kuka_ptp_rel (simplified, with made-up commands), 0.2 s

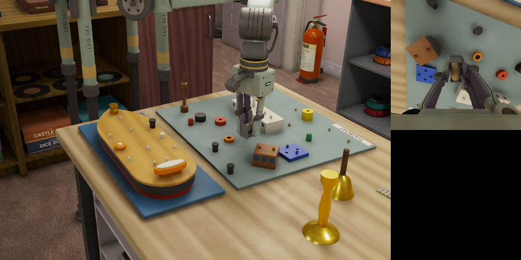R joints -44 101 94 88 79 87 35, 791 2 68, 0 0 -100, -98 -21 0, 23. Torso joints 584. Base. Camera 1593 -656 587, -75 47 -46, 53 85 0

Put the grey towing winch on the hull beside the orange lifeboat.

PTP_REL {A1 4.86, A2 0.87, A3 -0.82, A4 -1.53, A5 -0.92, A6 1.13, A7 -0.69}
GRIP(13.1)
